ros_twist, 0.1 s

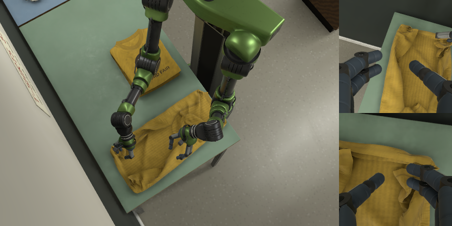R 653 44 886, 43 0 -90, -1 -100 0, 32, tips 0 -25 146, 12 24 146, -12 24 147. L 491 256 1068, 67 -3 -74, -4 -100 0, 39, tips 0 29 145, 12 -27 147, -12 -28 147. Base. Camera 735 471 2715, -21 -21 -96, -68 73 -1

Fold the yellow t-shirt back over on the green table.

right_twist: {linear: {x: 0.000, y: -0.003, z: -0.060}, angular: {x: 0.05, y: 0.31, z: -0.08}}
right_gripper: {position: 0.032}
right_thumb: {thumb_x: 0.000, thumb_y: 0.000, thumb_z: 0.000}
right_index: {index_x: 0.000, index_y: 0.000, index_z: 0.000}
right_middle: {middle_x: 0.000, middle_y: 0.000, middle_z: 0.000}
left_twist: {linear: {x: 0.000, y: 0.000, z: 0.000}, angular: {x: 0.00, y: 0.00, z: 0.00}}
left_gripper: {position: 0.040}
left_thumb: {thumb_x: 0.000, thumb_y: 0.000, thumb_z: 0.000}
left_index: {index_x: 0.000, index_y: 0.000, index_z: 0.000}
left_middle: {middle_x: 0.000, middle_y: 0.000, middle_z: 0.000}
cmd_vel: {linear: {x: 0.000, y: 0.000}, angular: {z: 0.00}}
